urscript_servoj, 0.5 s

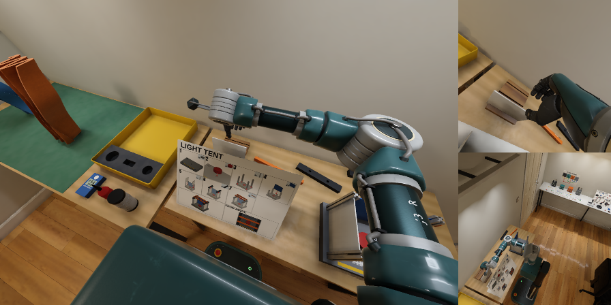R joints 85 4 -90 99 47 -91 90, 502 174 234, 1 0 -100, 100 6 1, 32, tips 15 23 124, 21 70 125, 4 70 125, -13 71 121, -27 73 109. Torso joints 741. Base. Head 22 55. Camera 121 27 671, 53 22 -82, 38 -93 0
servoj([1.4774, 0.0681, -1.5721, 1.7204, 0.8181, -1.5888, 1.5795])
rq_move(169)
set_thumb([0.015, 0.023, 0.124])
set_index([0.021, 0.070, 0.125])
set_middle([0.004, 0.070, 0.125])
set_ring([-0.013, 0.071, 0.121])
set_little([-0.027, 0.073, 0.109])
set_torso([0.741])
set_base([0.000, 0.000, 0.0000])
set_head([0.3887, 0.9577])

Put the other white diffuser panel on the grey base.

servoj([1.4405, 0.0152, -1.6165, 1.6506, 0.7718, -1.5780, 1.6327])
set_thumb([0.015, 0.023, 0.125])
set_index([0.021, 0.071, 0.126])
set_ring([-0.013, 0.070, 0.121])
set_base([0.000, 0.000, -0.0001])
set_head([0.3866, 0.9581])
